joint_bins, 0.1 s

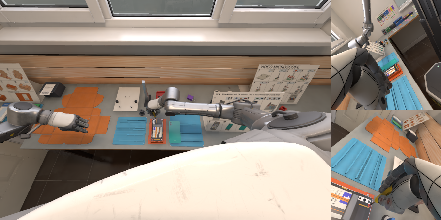R joints 25 37 -60 110 36 -51 5, 502 -68 119, 1 0 -100, 47 88 0, 4, tips 17 41 133, 25 61 134, 7 62 134, -11 36 73. L joints 42 73 -79 87 -35 64 60, 452 301 240, -9 -28 -95, 30 91 -30, 0, tips 23 -48 87, 19 -50 134, 6 -47 80, -11 -44 71. Torso joints 914. Base. Head -18 60. Camera 119 -21 833, 47 -16 -87, -31 -95 0

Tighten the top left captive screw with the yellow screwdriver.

146 130 118 118 176 127 72 0 128 128 128 128 128 128 128 128 128 128 128 128 128 128 128 128 128 128 128 0 128 128 128 128 128 128 128 128 128 128 128 128 129 128 128 128 128 128
